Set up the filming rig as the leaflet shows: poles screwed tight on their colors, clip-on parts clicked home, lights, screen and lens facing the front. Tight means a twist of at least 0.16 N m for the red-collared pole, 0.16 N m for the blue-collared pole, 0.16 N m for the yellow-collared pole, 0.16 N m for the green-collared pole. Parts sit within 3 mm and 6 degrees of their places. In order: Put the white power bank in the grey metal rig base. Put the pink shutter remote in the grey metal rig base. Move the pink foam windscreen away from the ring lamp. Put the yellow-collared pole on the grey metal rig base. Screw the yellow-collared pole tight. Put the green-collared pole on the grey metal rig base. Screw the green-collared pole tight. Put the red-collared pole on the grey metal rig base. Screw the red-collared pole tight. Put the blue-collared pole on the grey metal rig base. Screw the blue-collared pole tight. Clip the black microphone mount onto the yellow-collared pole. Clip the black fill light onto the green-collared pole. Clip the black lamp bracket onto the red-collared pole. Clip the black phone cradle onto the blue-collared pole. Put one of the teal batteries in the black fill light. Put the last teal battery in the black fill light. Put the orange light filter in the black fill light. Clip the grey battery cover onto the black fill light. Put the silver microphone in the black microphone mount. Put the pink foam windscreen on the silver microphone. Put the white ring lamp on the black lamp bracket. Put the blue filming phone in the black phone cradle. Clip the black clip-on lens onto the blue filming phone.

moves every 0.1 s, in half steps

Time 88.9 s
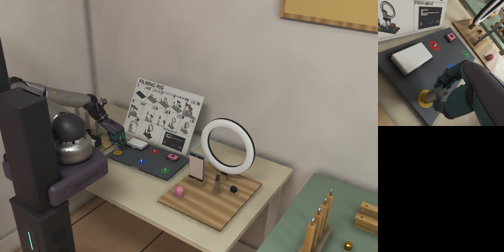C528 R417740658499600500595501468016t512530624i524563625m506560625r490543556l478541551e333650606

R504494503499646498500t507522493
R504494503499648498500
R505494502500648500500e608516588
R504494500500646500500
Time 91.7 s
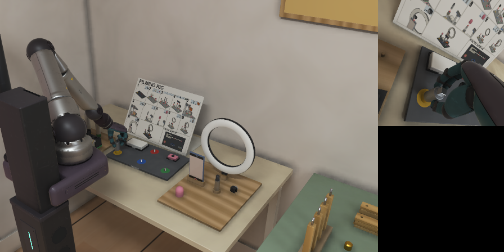C528 R419740658501600498571501570020t515527625i524564626m506562626r490541566l478539559e362613612

R492490506505438502500t500511497i499495498m500497498r500500499l501500499
R493492504504478503500t501519495i498492498m500494497r500500497l501500497
R497496499503530501500t503523493i498490497m500493496
R499498498501568502500r500500497l501500497
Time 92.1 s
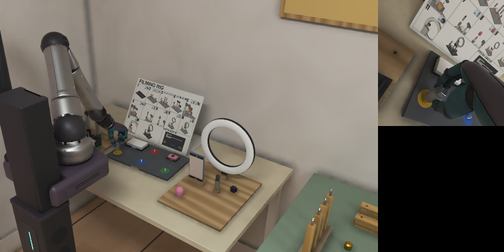C528 R418740658501600499565500576017t514530625i524563625m506560624r490540563l479539557e375608613

R500498500501594502500t504522493i498489497m499492497r500500497l501501498e278622457
R499496503503608501500l501501498e270672443
R497494504504616498500r500500497l500500498
R497494504503626496500
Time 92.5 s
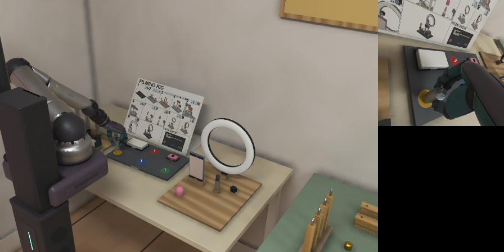C528 R418740658499600499597501523016t513530625i523562626m505559625r490540560l479540554e340631606

R499494503501636497500m500494497r500501497l500500498
R501494502501644497500
R503496501499646498500t507522493m500493497r500501498l500501498
R503496501499646498500e581550587
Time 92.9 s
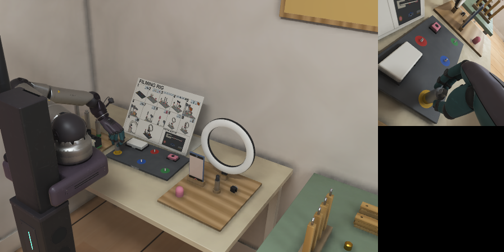C528 R417740658500600500582500443016t512530624i523562626m505560625r490541557l479540552e336653610

R504496500500646500500
R504494500500646500500t508521493i499489496r500501499l500501499
R504494500500642500500e611504576
R504494500498604501500
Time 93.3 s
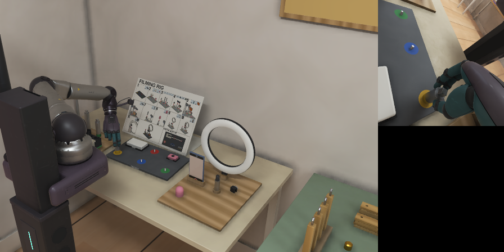C528 R417740659501600500513500401016t512530624i524562626m505560625r490542556l478542551e353656624

Rt507517495i498491497m500494497
R505494497501522502500t503507499i499497499m500497499
Rt500499500i500501500m500501500
Rt500497500i500503500m500503500
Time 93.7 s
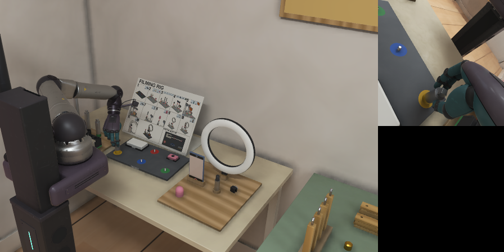C528 R417740659500600500497500400018t512529625i524563626m505561625r490542556l478542551e358656627

Rt500495500i500505500m500505500
R504496498500500500500t502496500m500506500r500498503l500500503
Rt502498500m501505500r500498506l500499503
Rt502500500m501502500r500500505l501498506
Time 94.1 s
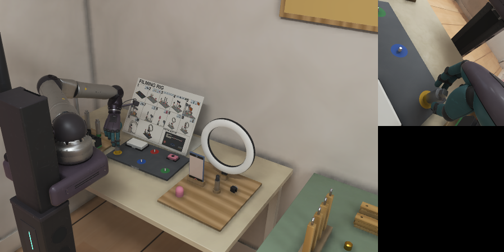C528 R418739659500600500497500400029t514525625i524568626m506568625r490540560l478541553e359656627

R501500497500496500500r500500503l500499503
R501500497500458500500t501501500i500499500r500500502
R501500497500410500500r500500502l500500502e428504456
R499498498500374500500r500500502
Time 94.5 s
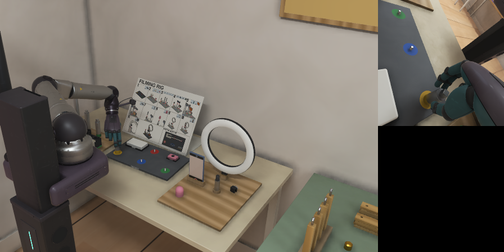C528 R418739659500600500528500404027t515526625i524568626m506568625r490541563l478540557e354656625

R499496498500360500500r500500502e390496417
R499496498500356500500r500500502l500500501
R499498498499354498500l500500501
R499498498501354497500
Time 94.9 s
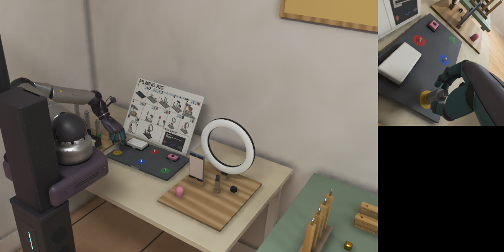C528 R418740659499600500591501458027t515526625i524567626m506568625r490541565l478540559e337653611

R499496498501356497500
R500496496501362497500l501499501
R502498495501370497500
R503500492501380497500t500506500i499494500m500495500
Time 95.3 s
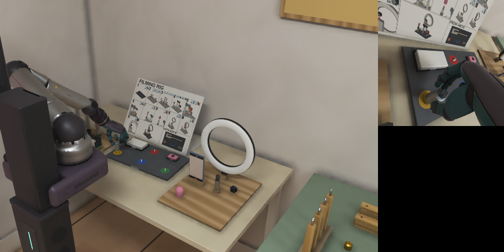C528 R418740659499600499593501536027t515526625i524567626m506568625r490541566l479539560e338634606

R502498495502388499500e719320554
R498494501504394498500t500501500i500493500m500495500
R494490505505418502500i500498499m500495500
R491490505505452502500t500504499i500497499m500498500
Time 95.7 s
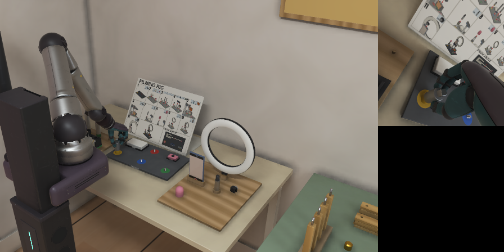C528 R418740659501600499559500581021t515526625i524563626m506561625r490541566l479539560e373608613

R494494501504480503500t501513497i499494498m500498499r500500499l500500499
Rt502520494i499491497m500495497r500500497l500500497
Rt503523493i498488497m500492496l501500497
Rr500500497
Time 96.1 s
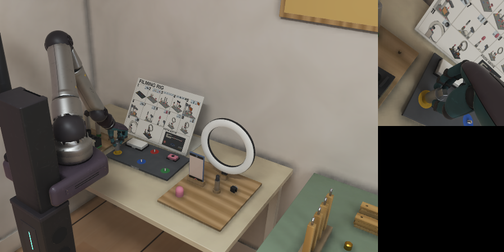C528 R418739659500600500555500584017t514529625i524562626m506561625r491541563l479539557e379606614

R500496500m499492496r500500497l501501497
Ri498489496
R500498500500510500500t504522493r499500497l500500498
R502498499500542500500r499500497l500500498
